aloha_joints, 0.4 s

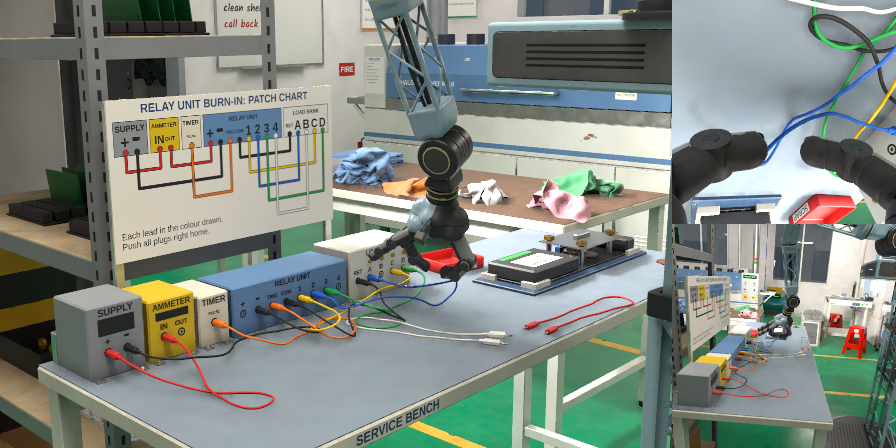R joints -13 73 -21 115 -13 -24 2, 630 -117 98, 30 -20 -93, 90 38 21, 22, tips 0 -24 158, 30 124 157, 0 22 160, -30 122 159. Torso joints 847. Base. Camera -629 1091 571, 78 -59 -21, -61 -79 -1
[-0.231, 1.282, -0.362, 2.004, -0.226, -0.415, 0.028, 0.15, 0.000, -0.024, 0.158, 0.030, 0.124, 0.157, 0.000, 0.022, 0.160, -0.030, 0.122, 0.159, 0.847, 0.000, 0.000, 0.000]

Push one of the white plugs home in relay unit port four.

[-0.326, 1.280, -0.355, 2.022, 0.123, -0.201, 0.304, 0.15, 0.000, -0.024, 0.158, 0.030, 0.124, 0.157, 0.000, 0.022, 0.160, -0.030, 0.126, 0.156, 0.848, 0.000, 0.000, 0.000]
